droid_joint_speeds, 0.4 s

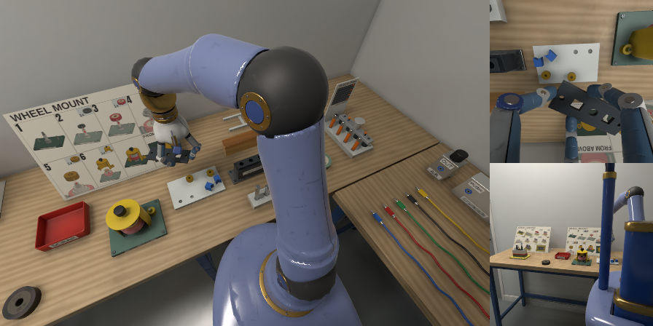R joints -14 19 20 98 -6 66 -34, 440 223 164, -3 1 -100, 36 93 0, 50, tips 0 -32 146, 30 17 146, -29 16 146. Torso joints 531. Base. Head -14 54. Camera 11 133 666, 57 -14 -81, -24 -97 0

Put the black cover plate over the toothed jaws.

[-0.38, 0.18, 0.23, -0.30, -0.12, 0.17, -0.04, 0.75, 0.000, 0.000, 0.000, 0.000, 0.003, 0.000, 0.003, 0.001, 0.000, 0.000, 0.000, 0.000, 0.000, 0.00, 0.00]
